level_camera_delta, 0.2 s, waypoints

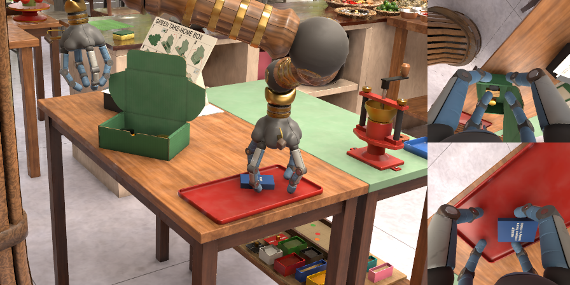R 184 701 1516, 0 100 0, -70 0 71, 98, tips 0 -59 179, 59 0 179, -1 59 179, -58 0 179. L -353 557 1851, 16 98 -7, -49 14 86, 50, tips 0 35 179, 35 0 179, 0 -35 179, -34 0 179. Base. Camera 724, 1 37 93, 100 -4 0

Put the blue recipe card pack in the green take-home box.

R499501480500500500499t500500500i499500500m500500500r499500501 L500500500500501500501t500500500i500500501m500500500r500500500 B500500500
